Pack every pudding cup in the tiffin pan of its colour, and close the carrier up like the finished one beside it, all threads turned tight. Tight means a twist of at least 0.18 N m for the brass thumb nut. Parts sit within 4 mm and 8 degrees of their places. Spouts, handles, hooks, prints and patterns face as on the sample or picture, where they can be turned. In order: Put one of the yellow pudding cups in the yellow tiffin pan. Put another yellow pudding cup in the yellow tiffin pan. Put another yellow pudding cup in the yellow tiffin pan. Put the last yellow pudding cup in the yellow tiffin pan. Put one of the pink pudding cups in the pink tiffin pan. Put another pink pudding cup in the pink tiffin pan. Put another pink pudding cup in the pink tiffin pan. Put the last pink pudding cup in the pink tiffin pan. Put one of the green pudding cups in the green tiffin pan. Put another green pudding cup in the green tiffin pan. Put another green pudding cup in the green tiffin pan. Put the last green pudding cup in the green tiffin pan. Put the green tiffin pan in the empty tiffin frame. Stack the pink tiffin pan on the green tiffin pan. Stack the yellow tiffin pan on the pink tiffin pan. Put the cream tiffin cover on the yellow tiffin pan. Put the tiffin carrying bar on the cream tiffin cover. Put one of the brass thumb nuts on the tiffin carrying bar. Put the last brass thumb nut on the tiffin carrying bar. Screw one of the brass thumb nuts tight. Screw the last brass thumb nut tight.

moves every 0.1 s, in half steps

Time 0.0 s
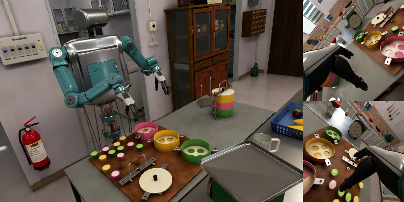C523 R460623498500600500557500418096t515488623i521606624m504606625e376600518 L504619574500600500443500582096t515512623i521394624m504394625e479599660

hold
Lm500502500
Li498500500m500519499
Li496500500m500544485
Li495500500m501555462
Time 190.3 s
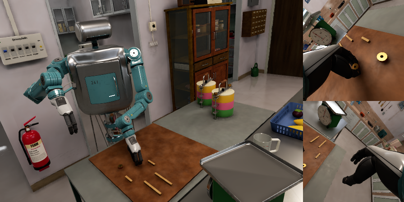C523 R407602433500600500554500416056t515508624i523578625m506579625e339575495 L461674463500600500441500581020t515471625i524437626m507436626e475620551

R526622519500498500500t500511500i500496500m500496500e499558518 Lt500499500i500501500m500501500
R529622519500496500500t500501500m500498500 L500498500t500495498i499502499m500502498
R527620518t500504500i500496500m500496500 L500488500t501490497i499503499m500504498
R526622519t500503500i500499500m500499500 L500472500t501488496i499505498m500505497
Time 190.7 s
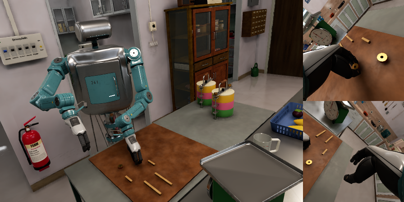C523 R412628437500600500556500417045t515514624i523574625m506575625e340587499 L461672463500600500441500581019t515470624i524437626m507436625e475620551

R524622518500498500500t500503500i500499500m500499500 L502456501500502500500
R529620521t500507499i500498499m500498499 L500446507500508500500t501490497i499506498m499506498
R538614526500496500500t500501500i500501500m500501500 L497448530500518500500
R549606535t500501500 L493452556500528500500
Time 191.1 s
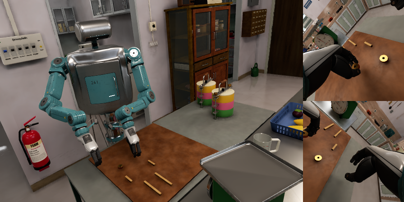C523 R418650441499600501557501418039t516519624i523573625m506574625e347598505 L461663465500600499446500584018t515470624i524438625m506437625e479620553

R567580548498498499500 L493448561503534499500e557506542
R582552558498498499500 L495440550503532499500e554496526
R585528558 L496442535502528501500
R576514553500498500500 L497450526502522501500
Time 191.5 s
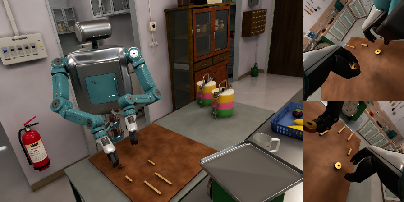C523 R436663453500600500558500419042t515518624i523575625m506575625e359604510 L460650477500600500468500595018t515470624i524438625m506437625e489620560

R549516535 L498460520500512500500
R521524516 L499472513500504500500
R504520505
Re501496498
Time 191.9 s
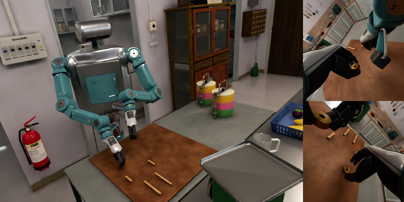C523 R441667457500600500559500419042t515518624i523575625m506575625e364605513 L459645479500600500472500596018t515470624i524438625m506437625e492620561

hold
hold
R500516500t500502500i500497500m500497500 L500492500500498500500
R501532498t500505500i500495500m500495500e512498502 L500484500500494500500t500490498i499505499
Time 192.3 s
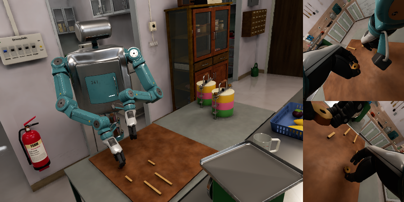C523 R441669457500600500559500419040t515519624i523574625m506574625e365604513 L459644479500600500471500596018t515470624i524438625m506437625e491619560

R500536500e512496500 L498478499500492500500
R500528500t500504500i500495500m500495500e509496500 L498476499500490500500
R500518500t500504500i500495500m500495500e507496500 L500470500500488500500
Ri500495500m500495500e504494498 L502466501500486500500
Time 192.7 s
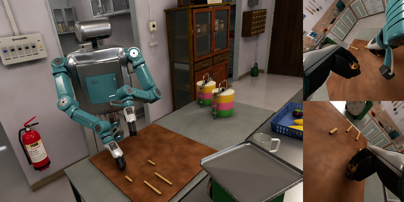C523 R441674457500600500559500419030t516524624i523568625m506568625e367604513 L459639479500600500464500593018t515470624i524438625m506437625e490619558

Rt499504500i500495500m500495500 L500462500500484500500
R500500500t499504500i500495500m500495500 L498458499500482500500
Rt500504500i500495500m500495500 L500452500501480498500
Rt500501500i500495500m500495500 L500450500501480498500
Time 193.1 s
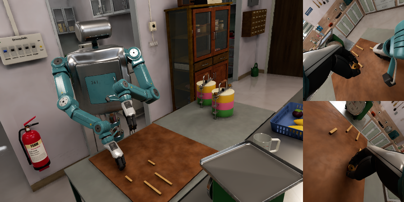C523 R441674457500600500559500419020t515527625i524562626m506563626e367603513 L459629479500600500451500587018t515470624i524438625m506437625e486617552

Rt500502499i500499499m500499499 L499446497500480500500e495474460
R500498500t501507498i500498499m500499499 L495446493499482502500e559420437
R500480500t501512497i499497498m500498498 L502448492500480500500e609360422
R501454498m500496499e473486478 L518452492503476499500e594350432
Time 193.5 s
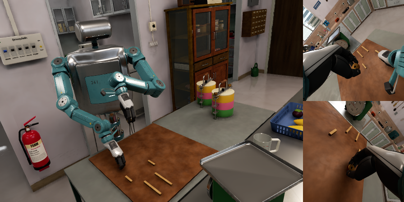C523 R441671457500600500559500419019t515529624i524562625m506563625e366603512 L459618478500600499439501579018t515470624i524438625m506437625e496601540

R500422500500494500500i499495499m500495498e462476469 L521454487503474499500e551380451
R498398499500486500500e458468465 L518456480502476501500e523408465
R500380500501478498500e461458464 L519458474502478501500e509430475
R500372500500476500500e468450463 L524466470502480501500e502448480
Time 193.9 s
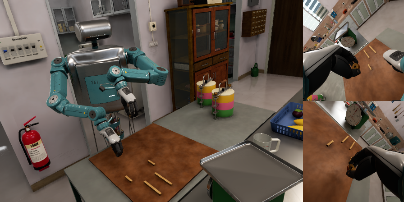C523 R441649457500600500568500426018t515529624i524562625m507562625e358596505 L464609473500600500426500567018t515470624i524438625m506437625e503580532

R500368500500474500500e476444466 L524474470500482500500t499490497m501505498e499458486
R500368500502474501500e482440467 L524482470500482500500e500462488
R496368500502474501500e486436469 L521488471500484500500e499464490
R486372497502474501500 L519492474500488500500e500470493
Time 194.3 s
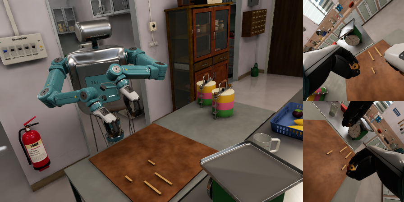C523 R440621457500600500580500440018t515529624i524562625m507562625e354584498 L469606467500600501418500557018t514470624i524438625m507436625e502572529

R466388495500476500500 L515494478497490501500e499474495
R447412495500480500500e460472489 L513496482498490499500e497480494
R443446495500484500500 L512498484500492500500e498486496
R450476495502488501500 L510500487500494500500e498486496
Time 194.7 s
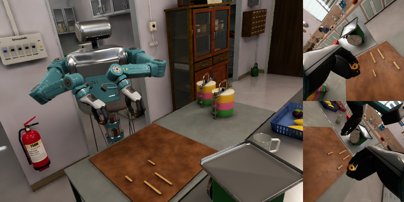C523 R430605455500600499588500452018t515529624i524562625m507562625e346577495 L471605463500600500415500552018t514470624i524438625m507436625e502567527

R471492495 L507500492e499488497
L502500497500498500500t502490497
R500500500500500500500
hold
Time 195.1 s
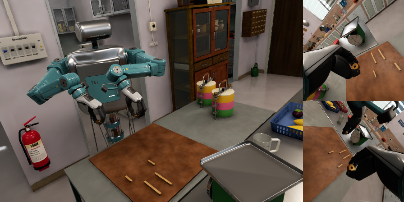C523 R427605455500600500589500454018t515529624i524562625m507562625e343577495 L472605462500600500414500551018t515470624i524438625m507437625e501566527

hold
B497505506
B490514518
B482525532
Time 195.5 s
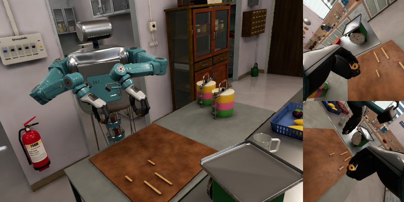C523 R434605459500600500590500457018t515529624i524562625m507562625e347577496 L479605468500600501412500548018t515470624i524438625m507437625e505566531

L509498508 B475535544
B469542554
B465546560
B463549563
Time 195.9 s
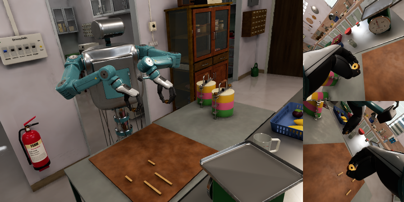C523 R467605481500600500595500470018t515529624i524562625m507562625e377577505 L510605496500600500406500535018t515470624i524438625m507437625e527566565

B463549563
R499500502 B465546561
B469541554
B474534544
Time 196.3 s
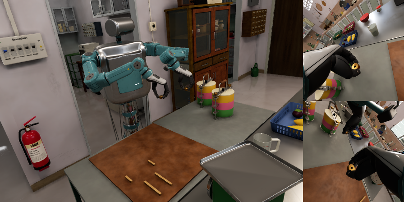C523 R506605518500600500599500490018t515529624i524562625m507562625e410577522 L545605542499600500401500515018t515470624i524438625m507437625e546566608

B481525533
B489515520
B496506509
B499508509
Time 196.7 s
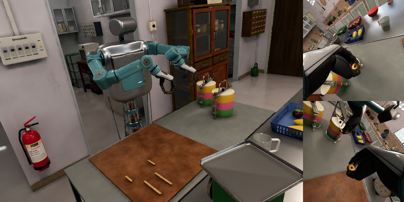C523 R514605529500600500600500495018t515529624i524562625m507562625e421577530 L552605555500600500400500510018t515470624i524438625m507437625e551566626

B498519521
B494534535
B491546547
B489554556
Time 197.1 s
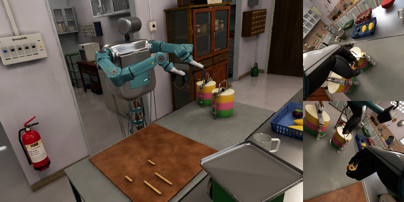C523 R538605551500600500600500507018t515529624i524562625m507562625e440577538 L572605581500600500400500498018t515470624i524438625m507437625e561566646

B487558562
B487560564
B487559563
B488556559
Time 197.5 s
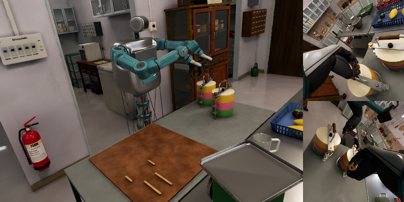C523 R567605588500600500597500524018t515529624i524562625m507562625e477577562 L595605623500600500402500481018t515470624i524438625m507437625e574566691

B490549552
B492539542
B494528530
B497515517
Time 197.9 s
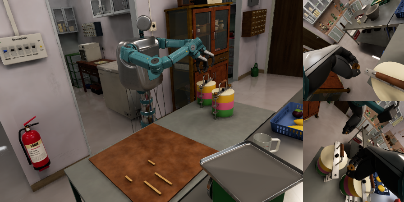C523 R585605622500600499593500537018t515529624i524562625m507562625e499577583 L609605661500600499405499467018t515470624i524438625m507437625e579566724

hold
hold
hold
hold
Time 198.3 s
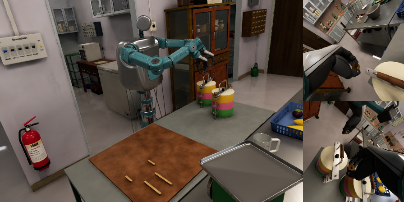C523 R585605621500600500593500537018t515529624i524562625m507562625e500577583 L608605661500600500406500467018t515470624i524438625m507437625e578566725

hold
hold
hold
R497526498506496501500 L503526499500494500500e499498497
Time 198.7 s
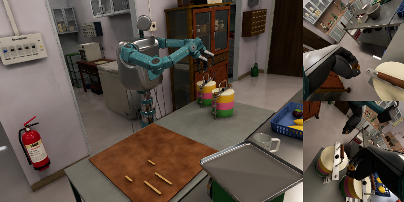C523 R585605622500600500593500538018t515529624i524562625m507562625e500577584 L609605661500600500406500467018t515470624i524438625m507437625e579566725

R493554496512492502500 L507556504500486500500t502490498i499505498m499506498e498508492
R491576492515488502500 L510576503500482500500e495526488
R492578491515488502500 L509580500500482500500e492536486
R492566493511492501500 L506566501500488500500
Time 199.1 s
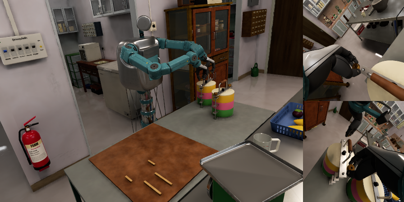C523 R583621621498599511589497545018t515529624i524562625m507562625e496585583 L611621661500600500410500455018t516470624i524438625m506437625e578570723

R495544497 L505546503
R496522500500500500500 L503524502
R498508499
hold
hold
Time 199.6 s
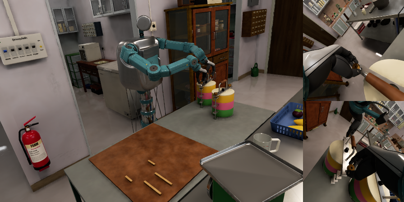C523 R583625621498599511589497545018t515529624i524562625m507562625e495588584 L611626662500600500411500455018t516470624i524438625m506437625e577573722

hold
Le493526500
Le485554498
Lt499490497e478566494
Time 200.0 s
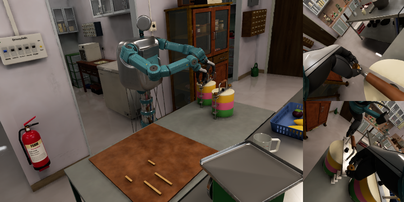C523 R583625621498599511589497545018t515529624i524562625m507562625e495588584 L611625662499600500411499455018t516470624i524438625m506437625e575578722

L498500499e474564490
Le471560486
Le467558481
Le464554479
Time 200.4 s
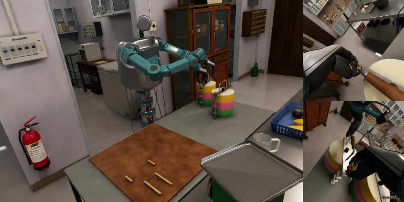C523 R583625621498599511589497545018t515529624i524562625m507562625e495588584 L611625662499600500411499455018t515470624i524438625m506437625e569591719

Le461550475
Le459546472
Le456544468
Rt500509498i499495498 Le454538464
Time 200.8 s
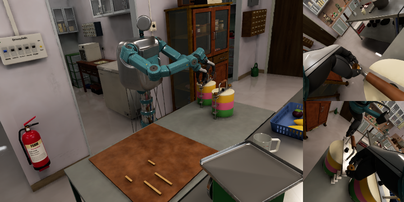C523 R583625621497599511589497545018t515529624i524562625m507562625e495588584 L611626662499600500411499455018t515470624i524438625m506437625e561601713

Le452534463
Le449528460
L500500500e458520465
Le476508482
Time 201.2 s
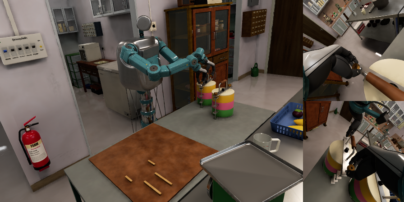C523 R583625621498599511589497545018t515529624i524561625m507562625e495588584 L611625662499600500411499455018t515470624i524438625m506437625e551607705

hold
hold
hold
R499504502 L502504501
R499508502 L502508501e507500508
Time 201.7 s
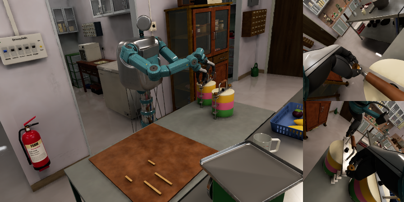C523 R583625621498599511589497545018t515529624i524561625m507562625e495588584 L611626662500600500411500455018t515470624i524438625m506437625e550607705

R501508503 L502510501e509500512
R501508503 L502510501e508500509
R500510500 L500510500e503502506
R498512499 L500510500
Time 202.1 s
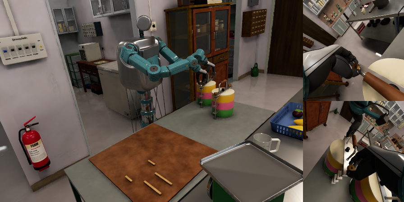C523 R583627621498599511589497545018t515529624i524561625m507562625e495589584 L611628662500600500411500455018t515470624i524438625m506437625e551608707

R498512499 L500512500
R498516499 L500512500
L501508498
R499512497
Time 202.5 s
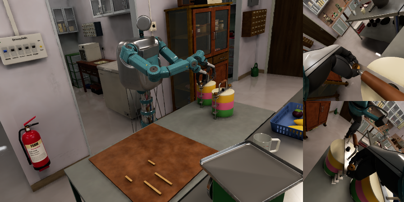C523 R583628622498599512589496545018t515529624i524561625m506562624e495590585 L611630662500600500411500455018t515470624i524438625m506437625e551608707

Lt500491498i499504499m500504498
hold
R499506497
R499492497
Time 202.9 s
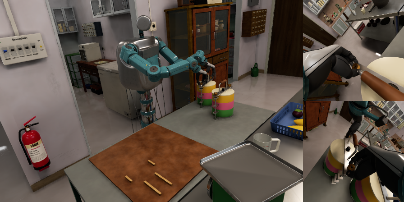C523 R583628622498599512589497545018t515529624i524561625m506561624e495590585 L611630662500600500411500455018t515470624i524438625m506437625e551608707

R499478497
R500478500
R500488500 Lt501490498i499505499m500505499
hold
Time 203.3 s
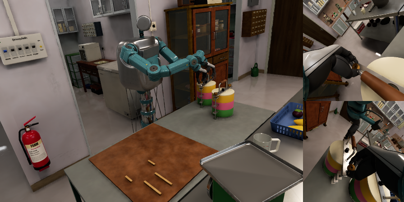C523 R583625621498599511589497545018t515529624i524561625m506562625e495588584 L611630662500600500411500455018t515470624i524438625m506437625e551608707

Lm500505498
R500502500 Lt501490497
R501506498
R500512496
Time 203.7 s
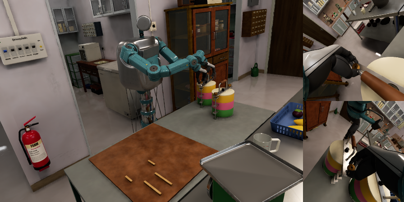C523 R583626621498599511589497545018t515529624i524561625m506562625e495588584 L611630662500600500411500455018t515470624i524438625m506437625e551608707

R501512498
R500512500
R500510500
R500512500
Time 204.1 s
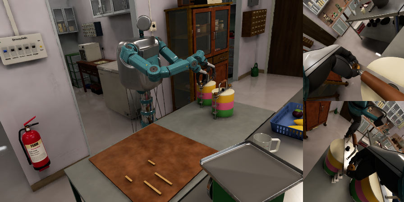C523 R583628621498599511589497545018t515529624i524561625m506562625e495589584 L611630662500600500411500455018t515470624i524438625m506437625e551608707

R500512500
R500514500
R500514500
hold
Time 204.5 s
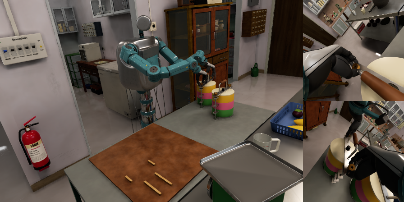C523 R583630621498599511589497545018t515529624i524562625m506562625e494590585 L611630662500600500411500455018t515470624i524438625m506437625e551608707

hold
hold
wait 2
Rt501505499i500497499m500498499 Lt500495499i499502499m500502499
R498500499497500501500t500499500i500499500m500499500 Lt500499500i500501500m500501500
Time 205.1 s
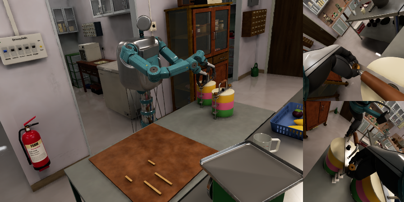C523 R583630621498599511589497545018t515529624i524562625m506562625e494590585 L611630662500600500411500455018t515471624i524438625m506437625e551608707

R498500499496500500500i500501500m500501500 Lt500501500i500499500m500499500
R500500500496500500500t500498500i499502500m500501500 Lt500502500i500498500m500498500
R500500500494500499500t500498500i499502500m500502500 Lt500502500i500497500m500497500
R500500500490500497500t500497500i500502500m500503500 Lt500503500i500497500m500497500
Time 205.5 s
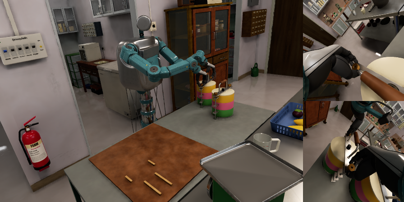C523 R583630621498600507589499545023t515527624i524565625m506565625e495590585 L611630662500600500411500455023t515473624i524435625m506434625e551608707

R500500500488500498500i500502500m500503500 L498500499i500497500m500497500
R499500502488500498500t500499500 Li500496500
Ri500501499
Ri500502500m500501500
